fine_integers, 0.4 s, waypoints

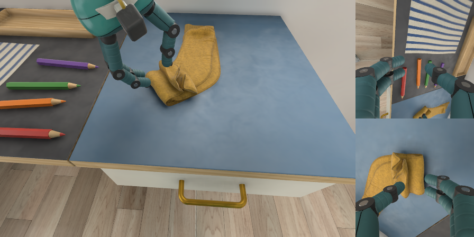R 418 -53 839, 7 -30 -95, -21 93 -31, 32, tips 0 -25 145, 12 24 146, -12 24 146. L 400 310 906, 45 -12 -88, 85 -23 47, 32, tips 0 25 145, 12 -24 146, -12 -24 146. Base. Head -17 54. Camera 178 -22 1021, 56 -17 -81, -30 -96 0
41820,-5326,83900,-3428,30451,-4890,3213,0,-2506,14533,1151,2408,14648,-1152,2426,14650,40042,30993,90590,21661,16587,4150,3215,0,2529,14524,1152,-2425,14643,-1151,-2367,14635,0,0,0,-3004,9402

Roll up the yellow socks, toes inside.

42027,-5654,80536,-3375,30313,-5305,3214,0,-2574,14518,1151,2484,14642,-1152,2473,14643,40049,30993,90618,21656,16580,4154,3216,0,2570,14528,1152,-2473,14664,-1152,-2405,14644,-1,0,-1,-2995,9399
